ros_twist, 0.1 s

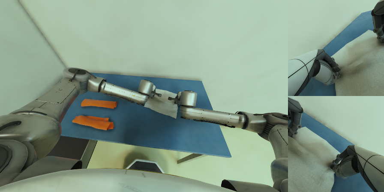R 574 -195 148, 2 0 -100, 97 -23 2, 0, tips 20 57 129, 28 59 136, 6 51 132, -11 54 132. L 621 -2 147, 1 0 -100, -98 22 -1, 0, tips 18 -47 132, 25 -61 134, 6 -63 134, -11 -58 131. Base. Head 6 50. Camera 131 7 739, 64 7 -77, 11 -99 0

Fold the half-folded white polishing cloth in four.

right_twist: {linear: {x: 0.003, y: 0.002, z: 0.023}, angular: {x: 0.00, y: 0.00, z: 0.00}}
right_gripper: {position: 0.000}
right_thumb: {thumb_x: -0.015, thumb_y: -0.131, thumb_z: 0.046}
right_index: {index_x: 0.008, index_y: 0.080, index_z: 0.027}
right_middle: {middle_x: 0.005, middle_y: 0.046, middle_z: 0.016}
right_ring: {ring_x: 0.000, ring_y: 0.036, ring_z: 0.000}
left_twist: {linear: {x: 0.000, y: 0.000, z: 0.000}, angular: {x: 0.00, y: 0.00, z: 0.00}}
left_gripper: {position: 0.000}
left_thumb: {thumb_x: 0.000, thumb_y: 0.000, thumb_z: 0.000}
left_index: {index_x: 0.000, index_y: 0.000, index_z: 0.000}
left_middle: {middle_x: 0.000, middle_y: 0.000, middle_z: 0.000}
left_ring: {ring_x: 0.000, ring_y: 0.000, ring_z: 0.000}
cmd_vel: {linear: {x: 0.000, y: 0.000}, angular: {z: 0.00}}
head: {pan: 0.00, tilt: 0.00}
